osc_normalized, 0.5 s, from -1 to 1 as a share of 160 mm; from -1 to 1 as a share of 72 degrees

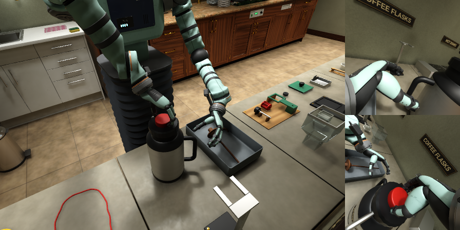R 448 -101 1052, 0 1 -100, 91 43 1, 45, tips 13 10 104, 16 68 105, 3 67 105. L 501 28 944, -2 -91 -42, -100 3 0, 76, tips 12 5 104, 18 -84 105, 3 -84 105. Base. Camera 872 -312 1453, -67 39 -63, 53 84 -5

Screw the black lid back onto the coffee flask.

[-0.008, -0.004, -0.008, -0.004, 0.002, -0.566, 0.26, 0.000, 0.000, 0.000, 0.000, 0.000, 0.000, 0.000, 0.000, 0.000, 0.002, 0.001, -0.002, 0.000, 0.000, 0.000, -0.90, 0.000, 0.000, 0.000, 0.000, 0.000, 0.000, 0.000, 0.000, 0.000, 0.000, 0.000, 0.000]
